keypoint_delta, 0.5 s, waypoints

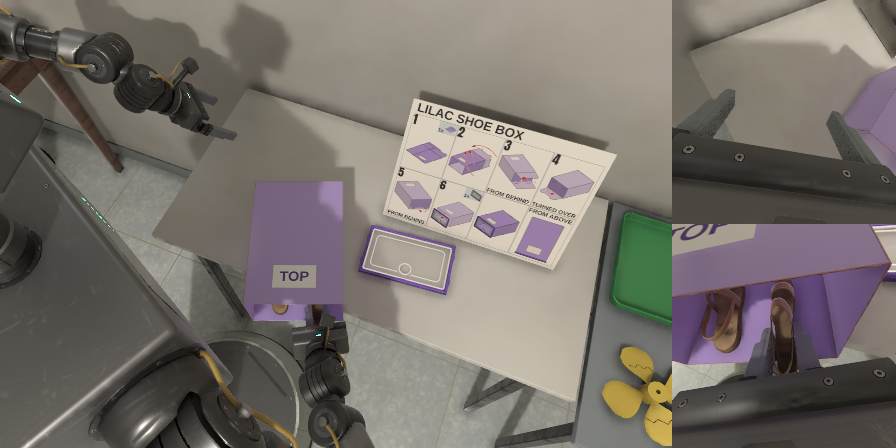R -53 1008 318, -10 53 84, 99 0 12, 23. L -278 854 733, 57 77 30, 47 0 -88, 110. Base. Camera 1798, -1 88 47, 100 1 0

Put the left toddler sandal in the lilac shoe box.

R478508545500500505545499497 L500500500 B500500500
